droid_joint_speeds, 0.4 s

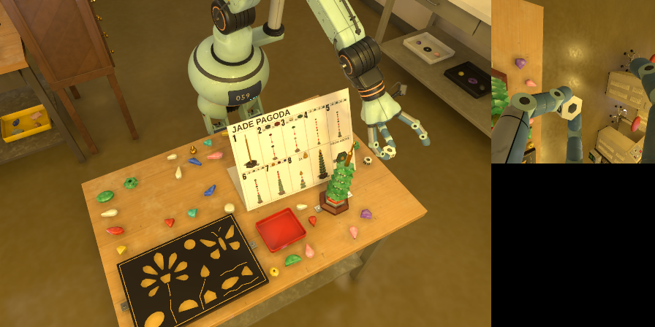R joints -8 25 88 17 22 14, 667 123 324, 59 21 -78, 78 -40 48, 64, tips 0 -10 146, 66 38 147, -28 18 149. Torso joints 270. Base. Camera 1027 -472 1029, -55 26 -79, 45 89 -2

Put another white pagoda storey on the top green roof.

[0.41, -0.35, 0.40, 0.85, 0.27, -1.33, 0.65, 0.000, 0.000, 0.000, 0.000, 0.000, 0.000, 0.000, 0.000, 0.000, 0.000, 0.000, 0.000, 0.000]
